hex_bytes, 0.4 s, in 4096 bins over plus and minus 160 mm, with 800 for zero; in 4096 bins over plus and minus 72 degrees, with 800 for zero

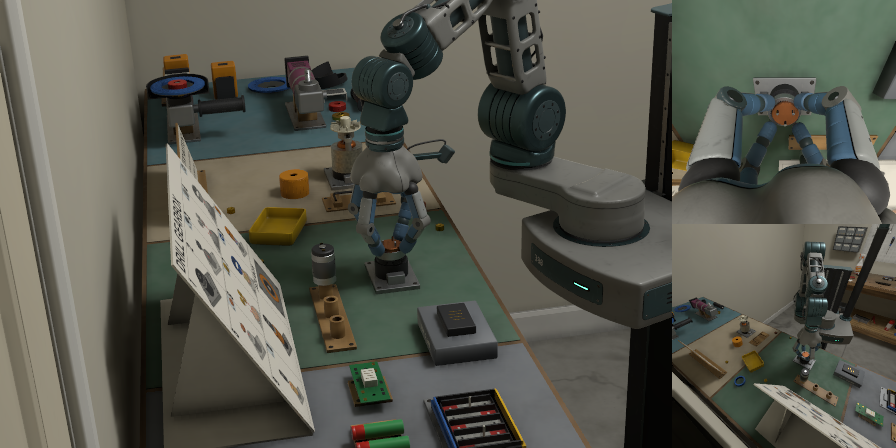R 39 768 1622, 0 100 0, -59 0 -80, 40, tips 0 -29 157, 31 0 158, 0 30 157, -28 0 158. Base. Camera 838, -2 41 91, 100 6 0

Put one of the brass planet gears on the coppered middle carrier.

7F57F9796800800800B8D8007F780D7F38008008008048007EA800800800800800
